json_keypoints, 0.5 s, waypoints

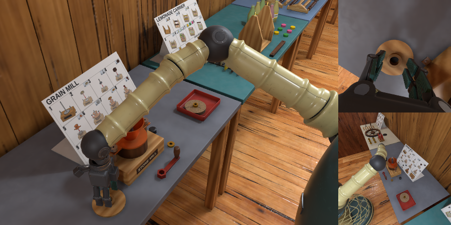R 792 103 51, 0 0 -100, 17 -99 0, 56. Base. Camera 398 615 903, 25 -73 -63, -95 -33 0
{"arm": {"points": [792.3, 103.2, 170.6, 785.3, 140.6, 50.6, 798.1, 65.6, 50.6]}, "base": [0.0, 0.0, 0.000]}

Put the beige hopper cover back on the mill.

{"arm": {"points": [791.2, 102.7, 146.2, 784.5, 140.1, 26.2, 797.4, 65.0, 26.2]}}
